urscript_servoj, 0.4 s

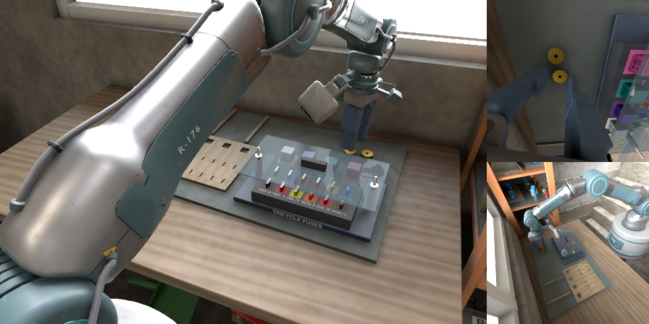R joints 11 60 57 1 67 -85, 728 -130 52, -7 2 -100, -96 28 8, 35. Torso joints 144. Base. Camera -29 -254 559, 71 37 -60, 44 -90 -4
servoj([0.1879, 1.0525, 0.9866, 0.0115, 1.1742, -1.4807])
rq_move(157)
set_torso([0.144])
set_base([0.000, 0.000, 0.0000])

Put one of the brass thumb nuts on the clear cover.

servoj([0.1876, 1.0749, 0.9902, 0.0115, 1.1504, -1.4921])
